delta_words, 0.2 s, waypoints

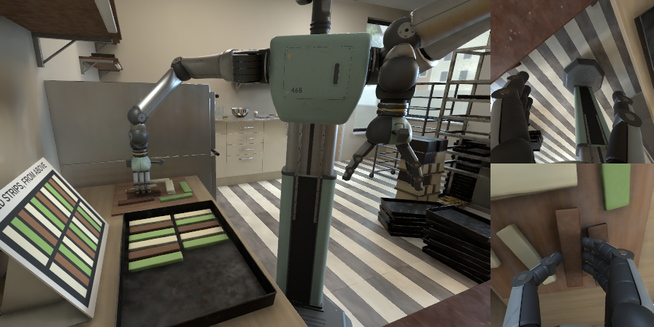R -440 421 1066, 0 100 0, 29 0 -96, 29, tips 0 -24 145, 23 22 147, 0 22 147, -23 23 146. L 328 196 588, 0 100 0, -96 0 27, 126, tips 0 76 145, 23 -74 147, 0 -74 147, -23 -74 147. Base. Camera 472, 0 27 96, 100 -2 0

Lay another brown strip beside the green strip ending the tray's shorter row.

R right 25 up 19 near 28 tipaway 1 ccw 1 close 15t500503499i500498500m500497499r500499499 L right 0 tipaway 0 B500500500
